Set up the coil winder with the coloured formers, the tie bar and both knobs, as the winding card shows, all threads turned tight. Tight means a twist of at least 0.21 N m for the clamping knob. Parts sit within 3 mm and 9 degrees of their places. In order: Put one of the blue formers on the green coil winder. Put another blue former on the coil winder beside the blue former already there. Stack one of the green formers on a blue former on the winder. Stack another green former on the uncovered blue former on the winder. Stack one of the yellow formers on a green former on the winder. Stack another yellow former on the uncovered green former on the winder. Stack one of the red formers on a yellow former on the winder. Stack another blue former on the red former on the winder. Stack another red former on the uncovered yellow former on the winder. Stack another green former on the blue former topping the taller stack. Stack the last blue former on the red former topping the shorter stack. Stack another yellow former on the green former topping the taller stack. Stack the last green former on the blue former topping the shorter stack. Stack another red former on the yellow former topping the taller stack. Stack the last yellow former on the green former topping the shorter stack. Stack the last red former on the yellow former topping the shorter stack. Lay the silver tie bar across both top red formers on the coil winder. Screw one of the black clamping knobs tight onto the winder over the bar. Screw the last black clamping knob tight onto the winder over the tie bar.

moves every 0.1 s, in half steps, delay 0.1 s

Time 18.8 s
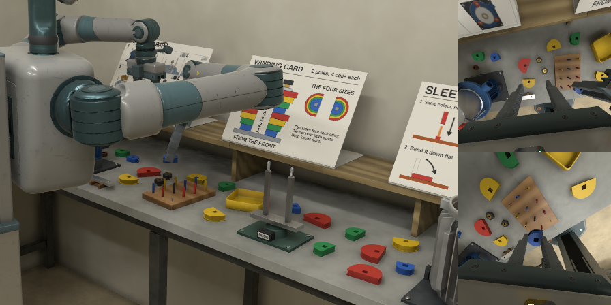C517 R464643701471596500500500400034e525571626 L444623739503600504576500435060e364560767

R612448410500588500500 L653550428508500491500e671506474
R612448410500588500500 L655552429508500491500
R612448410500588500500 L655552429508500491500
R610448410500588500500 L654550430507500493500
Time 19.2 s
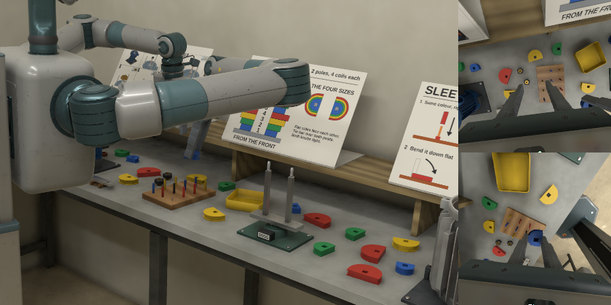C517 R482636687474596514454500411034e537564602 L468631728506600508576500435060e390561765

R611448411500586500500 L654550430507500493500
R611448411500586500500 L654550430508500491500e652526429
R611448411497588501500 L654550430508500491500
R611446411497588501500 L654550430508500491500
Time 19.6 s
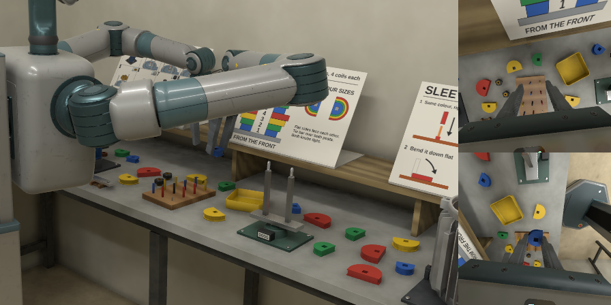C517 R499628674483595524419500441034e541558578 L492640718509599511576500435060e414564756

R611448411498588499500 L653550432508500491500
R611450411500588500500 L653550432508502491500
R611456411500588500500e485478394 L651550434508502491500e625542382
R611468411500590500500e483484402 L654550433508500491500
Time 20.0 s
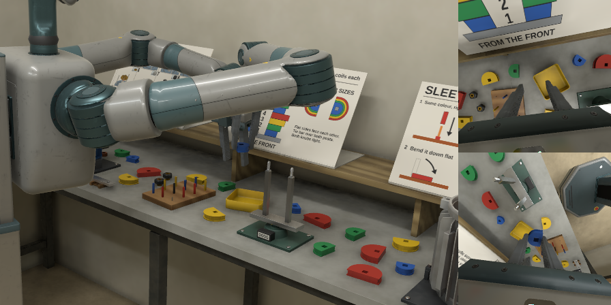C517 R517620660495596529401500484034e541553558 L516648707513598515576500435060e436569742

R611480411498590499500e483490417 L651548434508500491500
R606490415499586497500e485500429 L644546438508500491500
R597498423498578499500e487504440 L631544444507500493500
R579512436498564499500 L610540455507500493500
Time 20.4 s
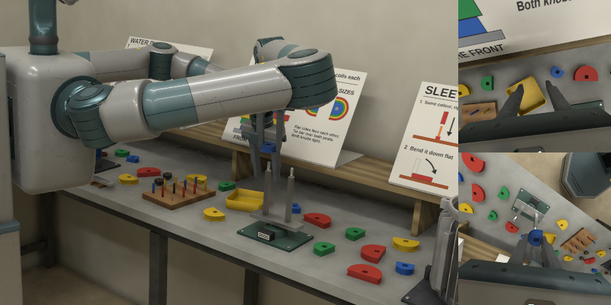C517 R535616646509596528405499532034e538551543 L539656696516597519576500435060e454576723

R563526452498550499500 L586538464
R541532469499534497500 L562534475
R522532483499520497500 L540528485503500495500
R508522491 L520518494
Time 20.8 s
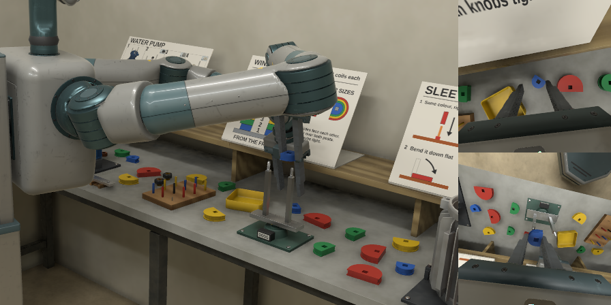C517 R546619638517596524419500559034e537553537 L555662689518596521576500435060e464583705

R500510496500504500500
hold
hold
R497498501
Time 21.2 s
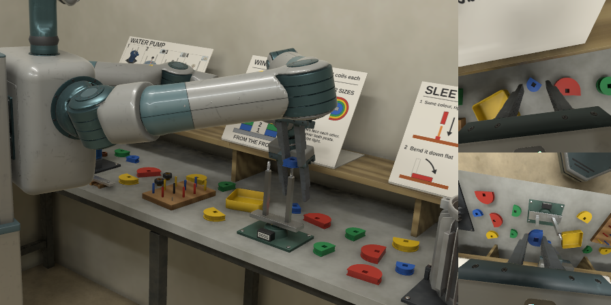C517 R548622637518596523422500562034e537555536 L558665689519596522576500435060e465585701

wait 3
L496496502
R493498503 L495496504
hold
hold
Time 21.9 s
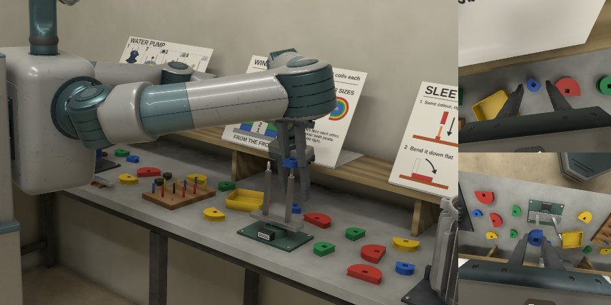C517 R548622637518596523422500562034e537555536 L558665689519596522576500435060e465585701

R496498502
hold
hold
R499498502 L496524502
R502498501500498500500 L498548503500502500500
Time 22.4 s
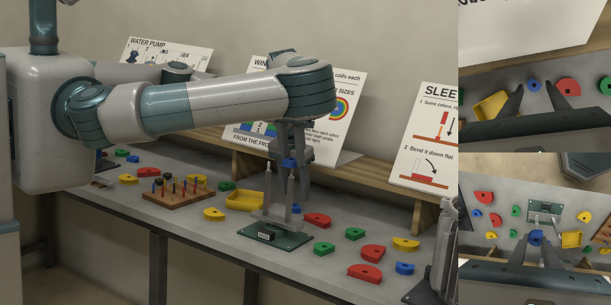C517 R548623637518596523422500562034e537555537 L558665689519596522576500435060e465585702

R502504501 L498562503
R500514500 L499556502
R498524499 L497536501
R496532500 L496518500500500500460
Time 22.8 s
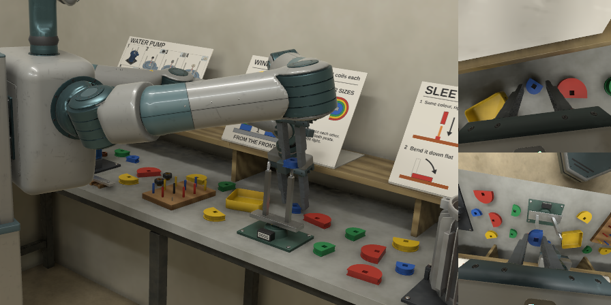C517 R548623637518596523421500562034e537555537 L558673689519596522576500434060e465590700

R497536501 L496506500500500500460
R496542500 L497500501500500500460
R497550501e507522504 L497500501500500500490
R497560501e507524507 L497500501500500500490
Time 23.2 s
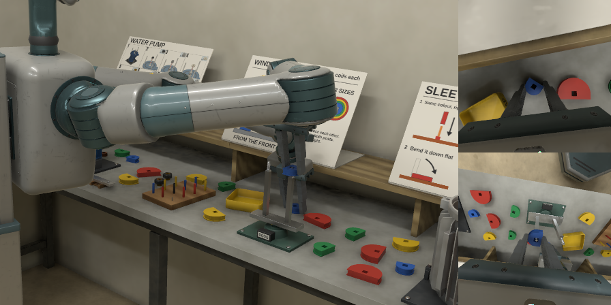C517 R548629637518596523421500561034e538558537 L558675689519596522575500434046e465592699

R497582498e509532512 L497500501500500500490
R497616498e512548515
R498648496e515562521
R500622500e512554519
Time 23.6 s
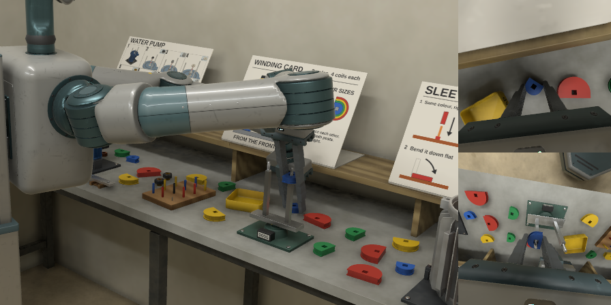C517 R548638637518595523421500562036e539562537 L557675689519596522576500434047e465592699

R498600499
R498590499
R498568499
R498544499
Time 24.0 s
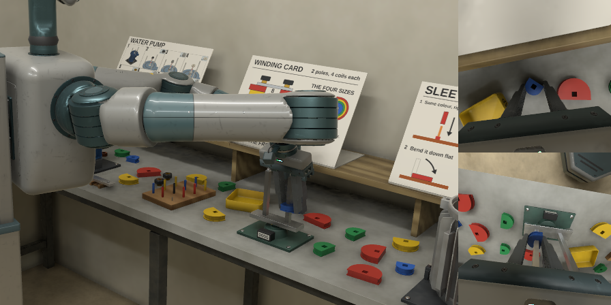C517 R548656637517596523421499561035e540570540 L558675689519596522576500434046e465592699

R500522500
hold
hold
hold
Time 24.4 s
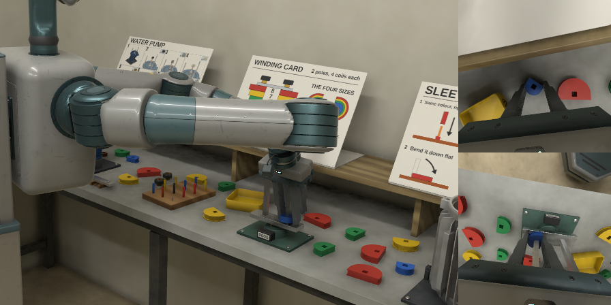C517 R548662637517596523421500561035e541573540 L558675689519596522576500434046e465592699

hold
R500496500501500498512
hold
hold
R497496501
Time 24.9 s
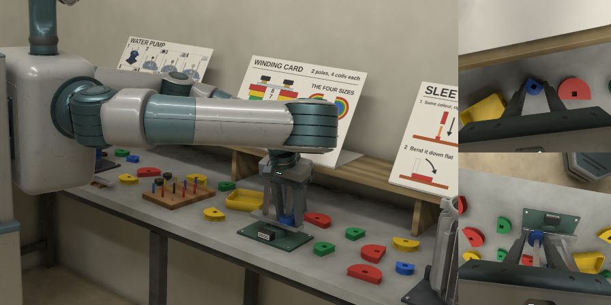C517 R548662637518596523421500561047e541573540 L558675689519596522575500434046e465592699

R497484501
R497462501
R497428501
R497396501e493448493
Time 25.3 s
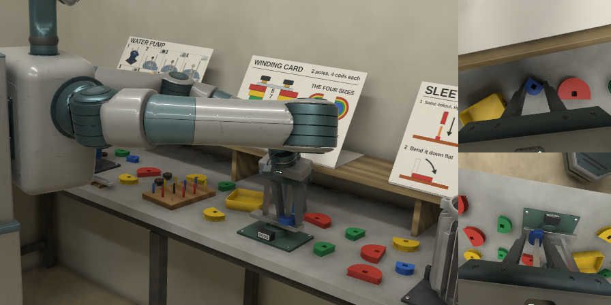C517 R548661637518595524421500561047e541572540 L558675689519596522575500434046e465592699

R496368500
R497346501
R508340503 L496486500
R528348508497502501500e489432507 L496464500
